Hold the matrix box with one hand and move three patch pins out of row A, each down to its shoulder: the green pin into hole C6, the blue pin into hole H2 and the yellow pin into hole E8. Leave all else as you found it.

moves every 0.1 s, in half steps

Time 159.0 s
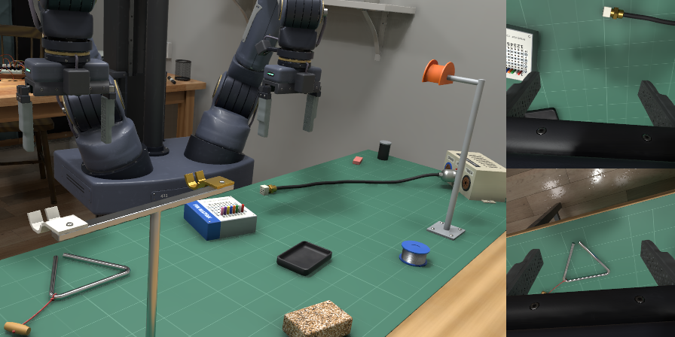C518 R433560446500600500578500562110e396484513 L521561500500600500579500562110e518485576

R499498502 L499498502
R505500504501506503500 L498500499502496501500
R513504510507514505500 L493504495505488504500
R523508514512524507500 L489506491508478508500
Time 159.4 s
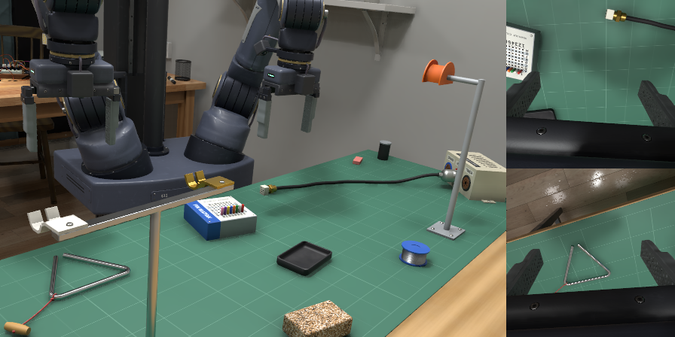C518 R434561447498600504583500556110e397485512 L520561499498600502575500566110e518485574

R528510516514532508500 L486508488511472511500
R532512517516534509500 L484508487510472513500
R534512518518534509500 L484510487510470513500
R534514518518534508500 L485510485510470513500
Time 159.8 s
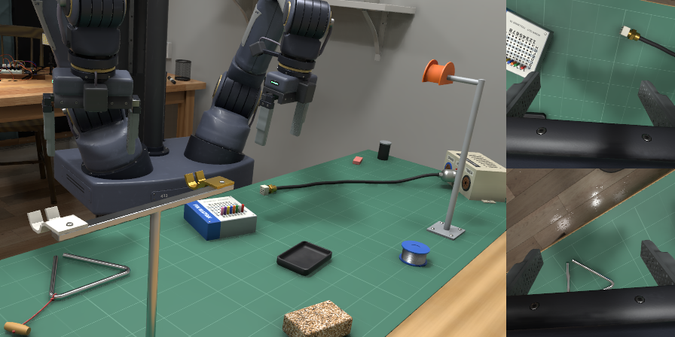C518 R441564450494598517594500534110e401487504 L517563495488599509559500581110e518488568

R534512518517534505500 L483510484509470515500
R534512518518534503500 L483510484507470516500
R535514519520536504500 L483510484507470516500
R537514520521536502500 L483510482507470516500
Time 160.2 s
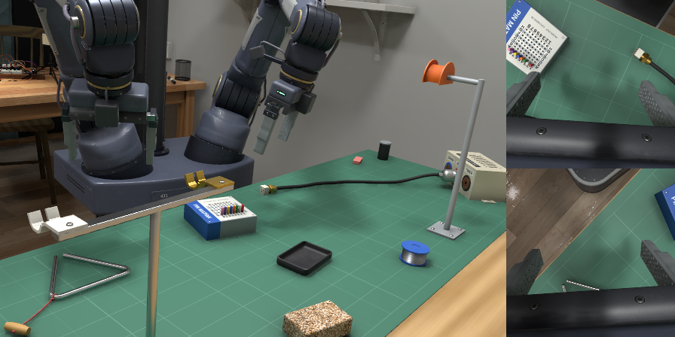C518 R448567453497595531600500509110e405490497 L513566491475596511540500592110e519491562

R537514520519534501500 L483510482507470516500
R538514518520534499500 L482510482504468517500
R538514518519534497500 L482510482504470517500
R538514518519536497500 L482510482502470516500
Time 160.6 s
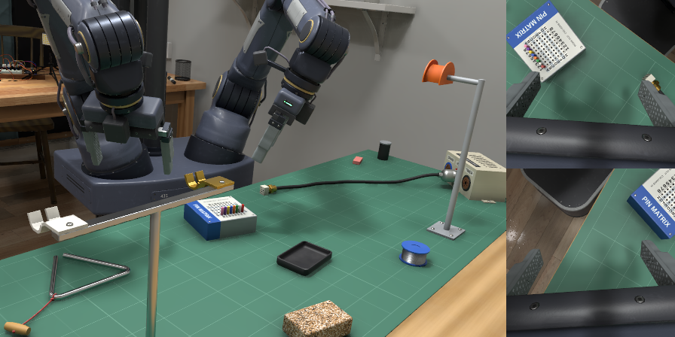C518 R456570457507590544599500484110e409492492 L510568487462592507519500598110e520494558

R538516518519536497500 L484512481502470516500
R539516516519536495500 L484510481499470517500
R539516516518534492500 L484512481499470517500
R540516514516534492500 L482512480499470517500
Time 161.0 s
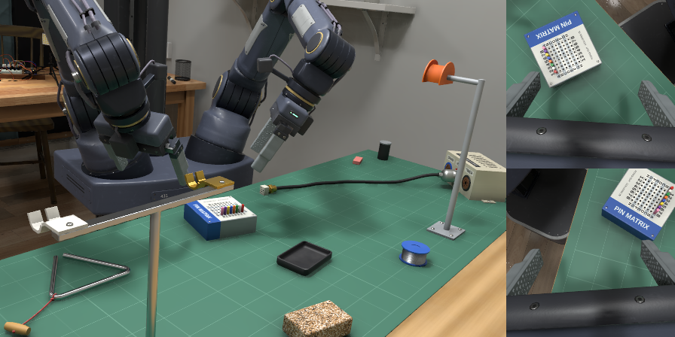C518 R464573459521583551593500463110e410494489 L507570483452588500500500600110e522495557

R541516515517536490500 L483512478499470517500
R541516515517536490500 L483512478498470516500
R540516514515534489500 L485512479496468516500
R540516512516534487500 L485512479495470517500
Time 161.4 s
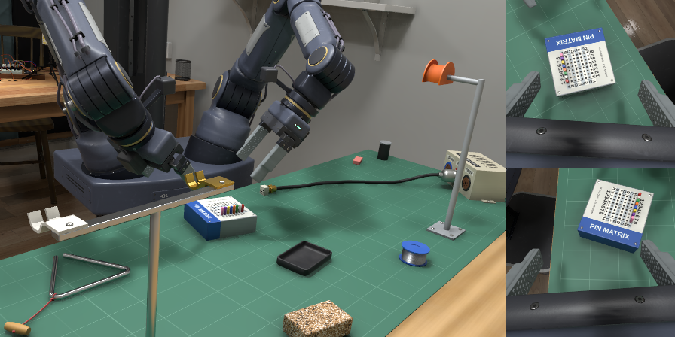C518 R473578462542573553578500438110e409496487 L503574477443581485474500597110e524496557

R541516510514536486500 L486510477493470517500
R539516510512534486500 L488512478494472515500
R535514510510530487500 L489510480493472512500
R529514508509526489500 L492510484494476510500
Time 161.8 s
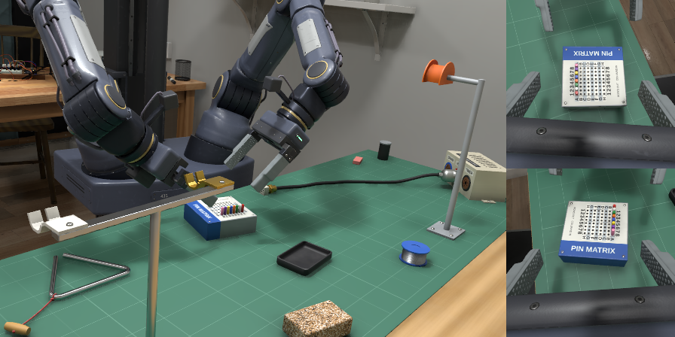C518 R481581464561564547562500421110e408497486 L500576472439573469455500589110e526496559

R523510507508520492500 L494506489494482508500
R514506503504512495500 L496502494498490506500
hold
hold
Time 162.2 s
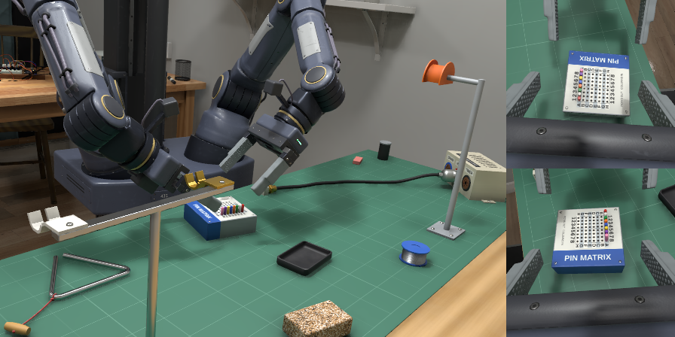C518 R484583464566560544555500417110e407497486 L499577471439571465450500586110e527496559

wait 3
R500496504 L500498504
R500496506
L498498504
R501498503
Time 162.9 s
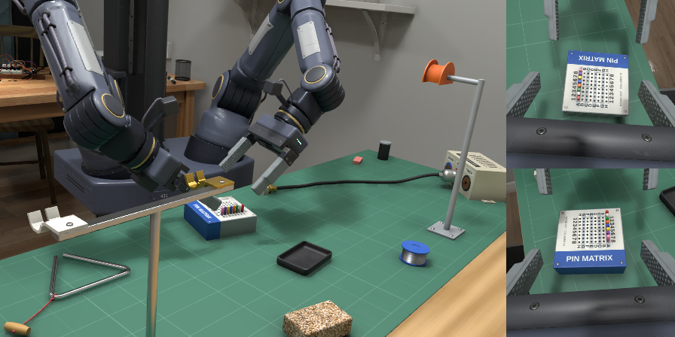C518 R484582464566560544556500417110e407497486 L499577471439571465450500586110e527496559

L499498502
L501498503498500499460
R501504507499502497500 L500500500498500499460
R504514512502506496500 L500502496500500500460
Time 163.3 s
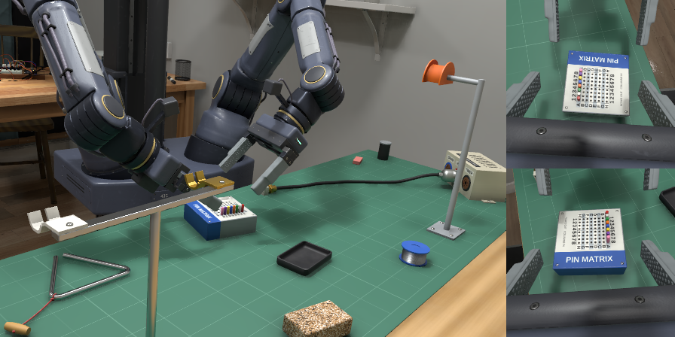C518 R484583465567560544555500416110e407497486 L499577471439571464450500586110e527496560

R507526514502508496500 L499508491
R512534514502508496500 L499510491500500500460
R514536514502506496500 L498512490499500502460
R514538512 L499512491499500502460
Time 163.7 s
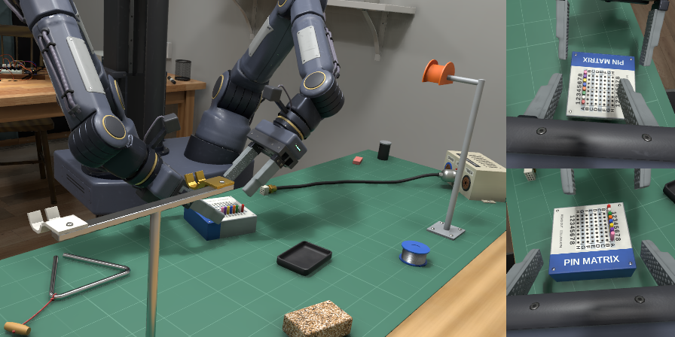C518 R486589467570558541551500414110e407499483 L499579469439571465450500587061e527498557

R513534510 L500512494498500499460
R510530508500500500460 L500512496498500499462
R506518507500500500460 L497514497
R503508503500500500460 L499514497
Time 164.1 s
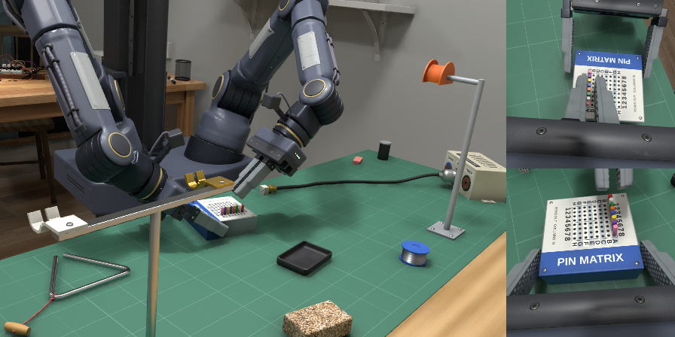C518 R488596468571557541551500414107e409503479 L499582467439570464450500587008e528500555

R501500503500500500460 L499510502
R501498503500500500490 L499506502
R501500503500500500490 L499506502
R501500503500500500490 L499506502
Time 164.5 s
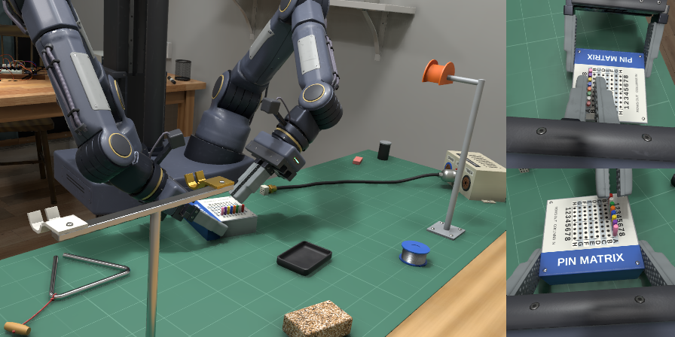C518 R489596468571557542551500414100e409503479 L499584467439570464450500587008e528501554

R501502503 L501506503
hold
hold
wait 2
L499504502500498500500
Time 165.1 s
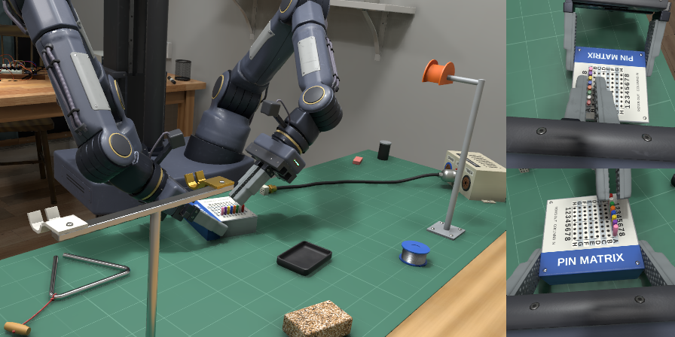C518 R489596469571557542551500414100e409503479 L499585467439570464450500587008e528501553

L499508502501498498492
hold
L501500503500498500500
hold
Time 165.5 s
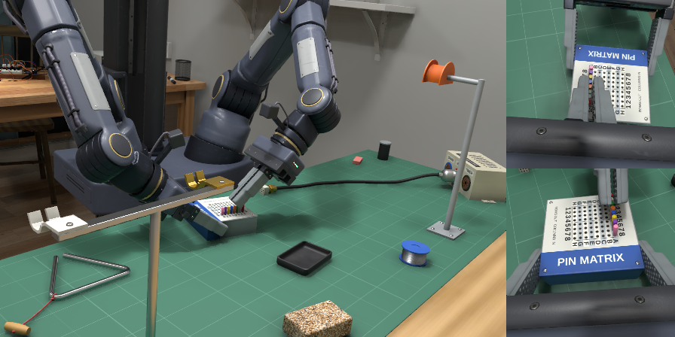C518 R489596469571557542551500414100e409503479 L499587467440571463448500586003e528501553

hold
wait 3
L499494502
L499488502
L499480502
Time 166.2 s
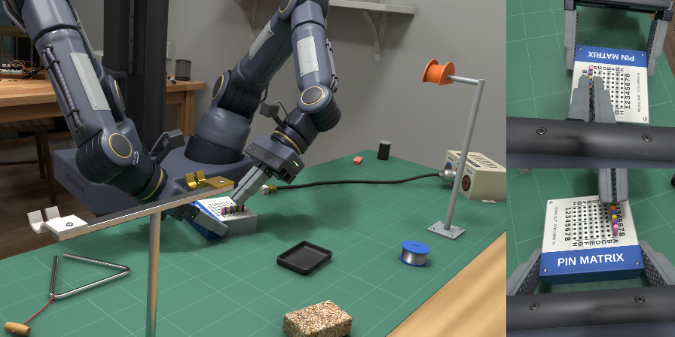C518 R489596469571557542551500414100e409503479 L499586467440571464448500586003e528501553

L499478502
L499478502
L499482502
L491488505
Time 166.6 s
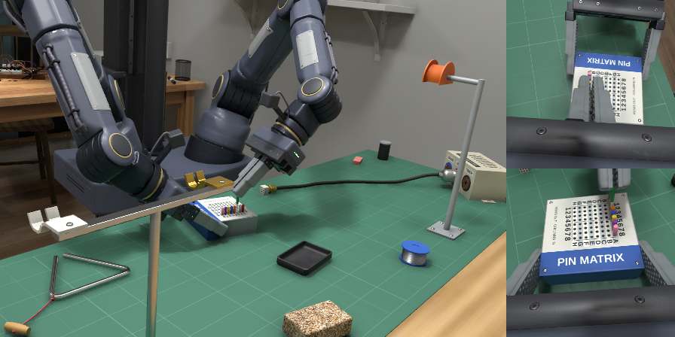C518 R489596469571557542551500414100e409503479 L498582467440571463448500586003e527499555

L482492508
L474496505
L474500500
L483504499
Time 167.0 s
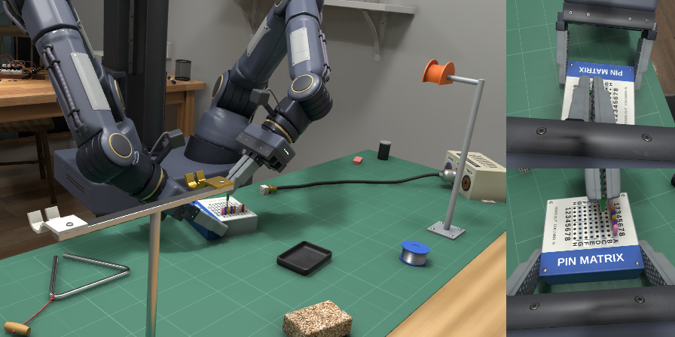C518 R489596469571557542551500414100e409503479 L494581467440571464449500586003e525498555

L495506502
hold
hold
hold
L502502501
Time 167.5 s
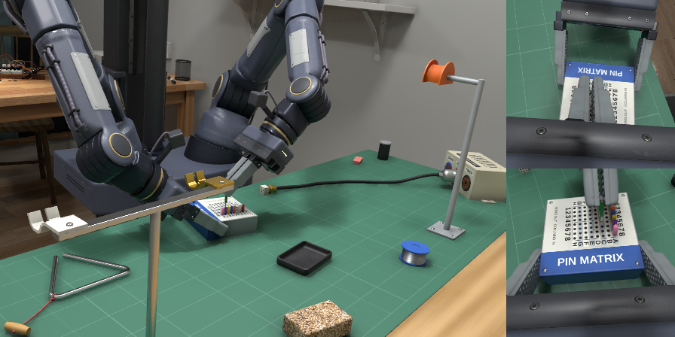C518 R489596469571557542551500414100e409503479 L493582467440571463448500586003e525498555

L502504501
L499508502
L499506502
L501504503
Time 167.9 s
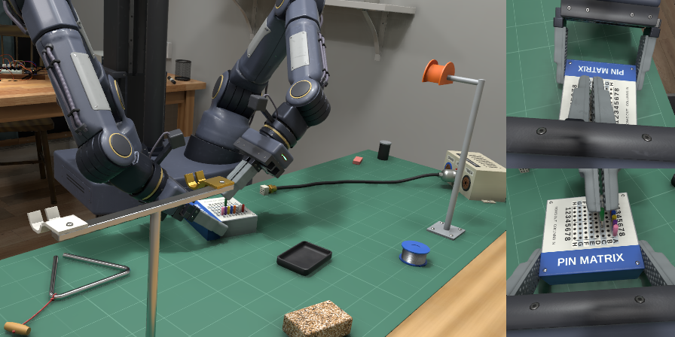C518 R489596469571557542551500414100e409503479 L493584467439571464448500586003e526499554

hold
hold
hold
L499504502
L499508502
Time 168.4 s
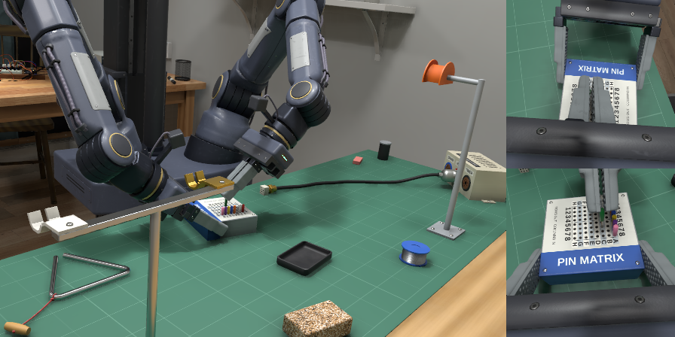C518 R489596469571557542551500414100e409503479 L494584467439571463448500586003e526499554

L499510502
L499508502500500500510
L499504502500500500506
hold
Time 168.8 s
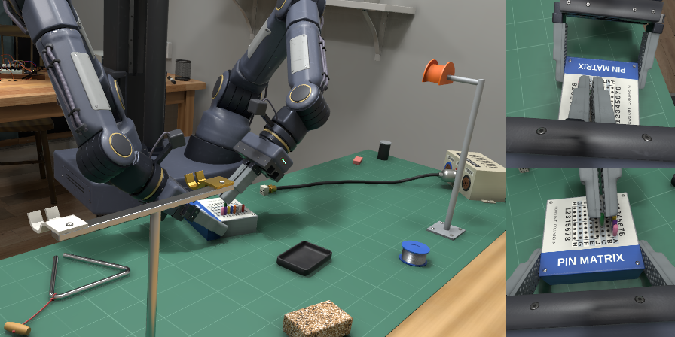C518 R489596469571557542551500414100e409503479 L493585467440571463448500586003e526500553

hold
hold
hold
hold
L501492503
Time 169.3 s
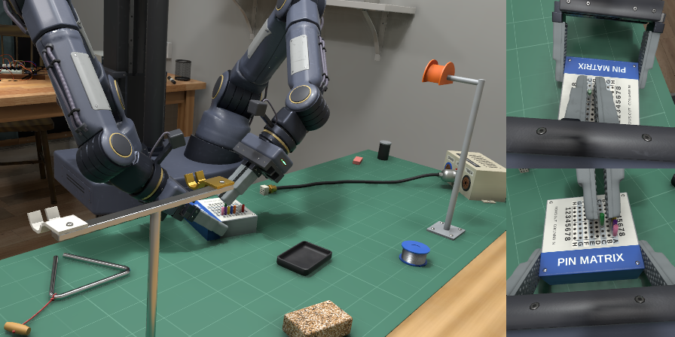C518 R489596469571557542551500414100e409503479 L493586467440571464448500586008e526500553

L501488503
L499490508
L495498511
L494504510
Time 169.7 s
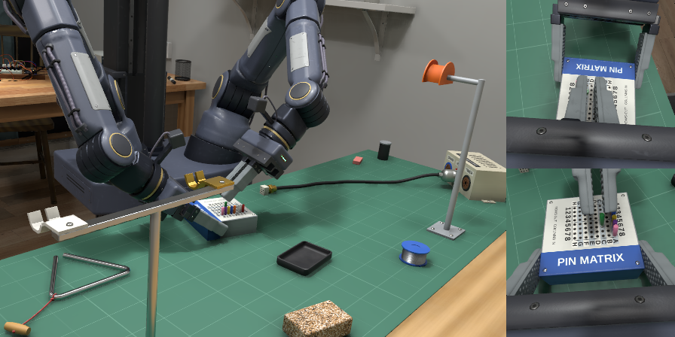C518 R489596469571557542551500414100e409503479 L493585468440571464448500586008e526499555

L498510506
L501510503
L501510503
hold
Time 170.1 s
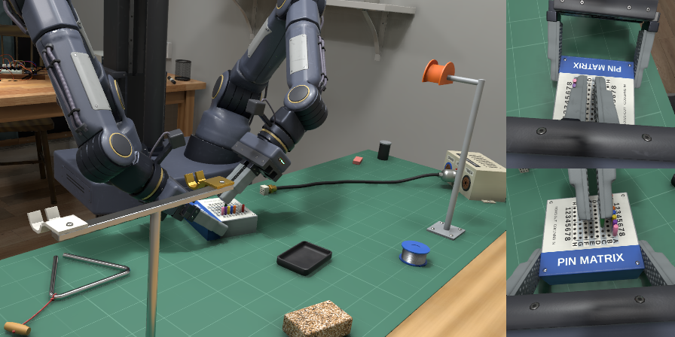C518 R489596469571557542551500414100e409503479 L493586469439571463449500586008e526499554

hold
L501496503
L502490501
L509488495
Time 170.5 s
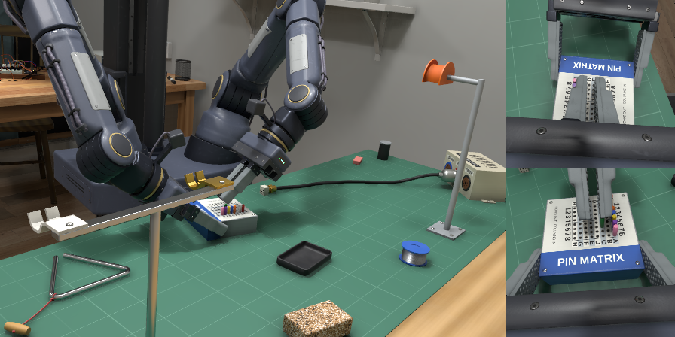C518 R489596469571557542551500414100e409503479 L493585469439571463448500586008e526499554

L515490491500502500500
L518498488
L516502487
L509508493
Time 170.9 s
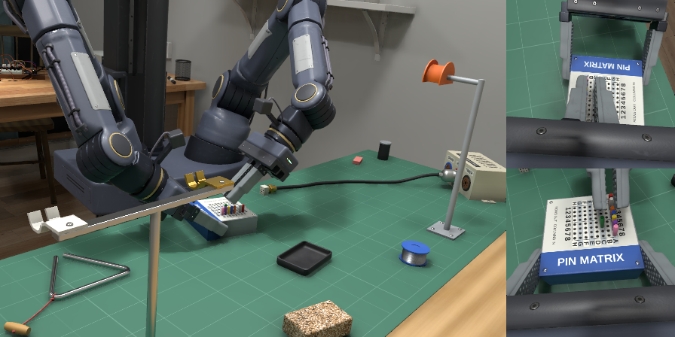C518 R489596469571557542551500414100e409503479 L496585466439571464449500586008e527501553

L503508497
L500506500
L499504502
hold
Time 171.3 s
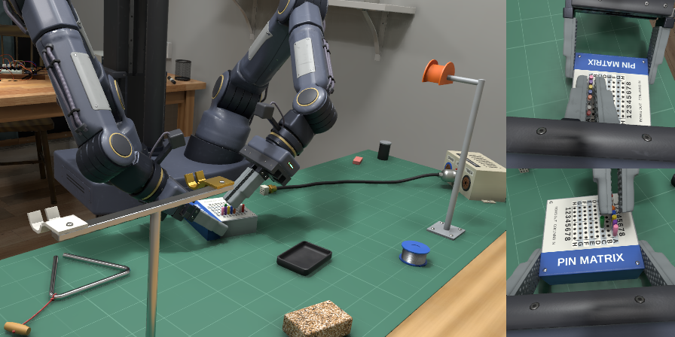C518 R489596469571557542551500414100e409503479 L496586465439571464449500586008e527502552

hold
L501500503500500500492
hold
hold
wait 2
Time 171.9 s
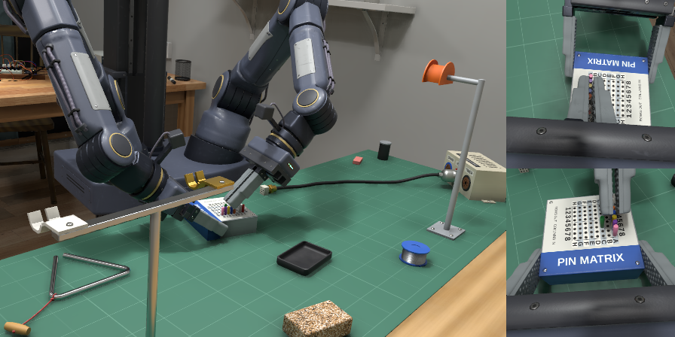C518 R489596469571557542551500414100e409503479 L496587465439571464449500586003e527502552

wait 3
L499494502
L499488502
L499482502
L499478502
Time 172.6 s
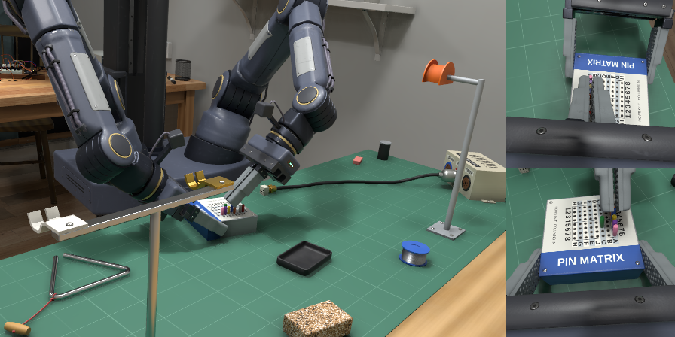C518 R489596469571557542551500414100e409503479 L496585465439571464449500586003e527501552

L501478503
L500482504
L498488510
L496494520
